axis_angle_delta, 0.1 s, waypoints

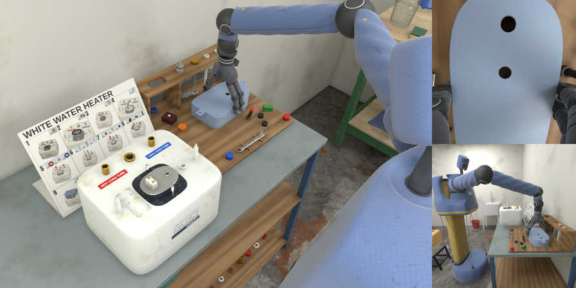R 913 -445 65, 0 1 -100, -99 -13 0, 151, tips 0 -89 178, 15 84 178, -15 84 179. Base. Camera -12 527 1113, 50 -52 -70, -67 -74 7

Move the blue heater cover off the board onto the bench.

position: 0.1 0.0 1.0; rotation: 0.17 0.98 -0.02 0.1; gripper: 13.6; thumb: 0.0 1.2 0.4; index: 0.0 -1.1 0.3; middle: 0.0 -0.8 0.3
base: 0.0 0.0 0.0
